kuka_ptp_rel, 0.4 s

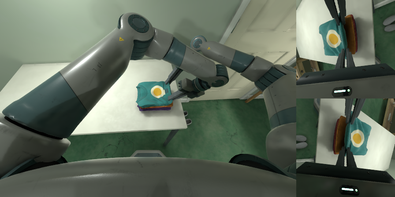R joints 69 40 -76 91 -74 78 -140, 582 -127 105, -25 50 -83, -5 85 53, 7. L joints 95 -23 -114 80 97 -99 102, 464 -134 105, 14 53 -84, 4 -85 -53, 7. Torso joints 725. Base. Head 0 57. Camera 126 -3 636, 54 0 -84, 0 -100 0

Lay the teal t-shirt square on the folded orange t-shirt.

R: PTP_REL {A1 0.42, A2 0.24, A3 -1.12, A4 -0.16, A5 0.71, A6 -0.87, A7 -0.63}
R: GRIP(4.2)
L: PTP_REL {A1 -1.52, A2 0.36, A3 1.19, A4 -0.69, A5 -1.35, A6 -1.49, A7 -0.32}
L: GRIP(4.6)
